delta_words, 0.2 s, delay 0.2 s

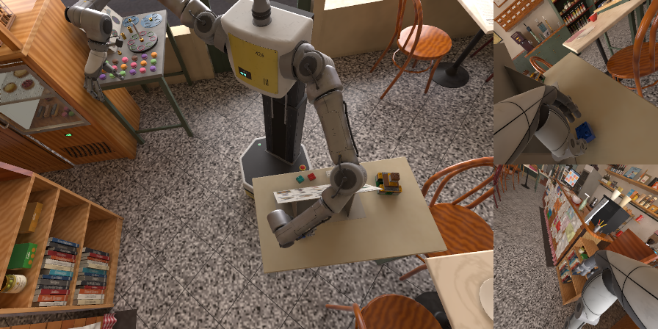R -626 713 746, 0 100 0, -58 0 -82, 104, tips 9 -10 133, 25 112 135, 6 113 135, -11 113 131. L 125 1224 261, 1 100 0, -100 1 -9, 40, tips 14 -22 133, 26 -78 135, 7 -79 135, -11 -43 71. Base. Camera 1268, -10 88 46, 99 11 0

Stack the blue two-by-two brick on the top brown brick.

R right 0m500500500 L down 21 tipaway 0 close 4t500497501i500504500m500505500r500500499
